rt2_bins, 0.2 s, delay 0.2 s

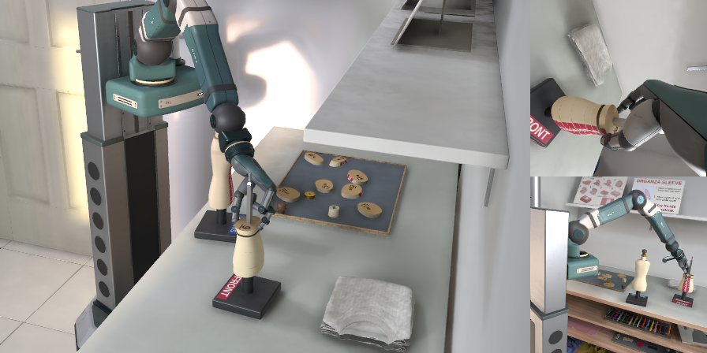R 726 -289 199, 17 -57 -80, 96 28 1, 29, tips 15 16 125, 15 75 125, 6 45 66. Base. Camera 1542 -1178 861, -60 68 -42, 74 67 3

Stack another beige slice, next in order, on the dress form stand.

0 128 128 128 128 128 128 168 128 123 128 128 133 128 128 128 128 128 128 128
